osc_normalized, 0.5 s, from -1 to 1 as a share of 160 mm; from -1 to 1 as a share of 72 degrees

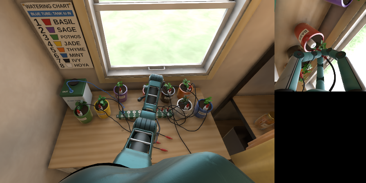R 473 -486 176, 59 -44 -68, 54 -41 73, 2, tips 0 -5 145, 10 6 150, -10 6 150. Base. Head -40 52. Camera 87 -49 874, 47 -40 -78, -65 -76 0

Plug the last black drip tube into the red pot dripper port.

[0.000, -0.001, -0.006, 0.000, 0.000, 0.000, 0.66, 0.000, 0.000, 0.000, 0.000, 0.000, 0.000, 0.000, 0.000, 0.000, 0.000, 0.000, 0.000, 0.000, 0.000]
